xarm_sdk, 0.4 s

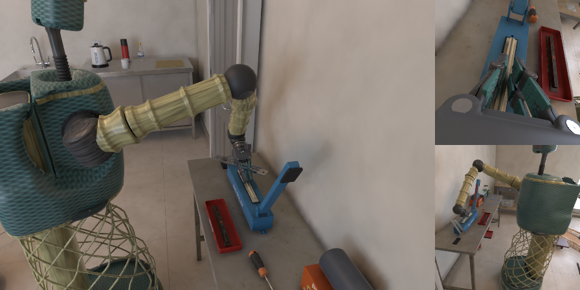R 674 -255 116, -21 -77 -60, -95 30 -5, 11. Base. Camera 15 -1159 884, 43 77 -47, 87 -49 0
arm.set_servo_cartesian([674.4, -254.8, 116.3, -174.9, -52.9, -111.4])
arm.set_gripper_position(86)
base.move(0.0, 0.0, 0.0)

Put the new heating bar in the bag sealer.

arm.set_servo_cartesian([672.5, -258.2, 114.4, -174.8, -53.4, -111.5])
arm.set_gripper_position(2)
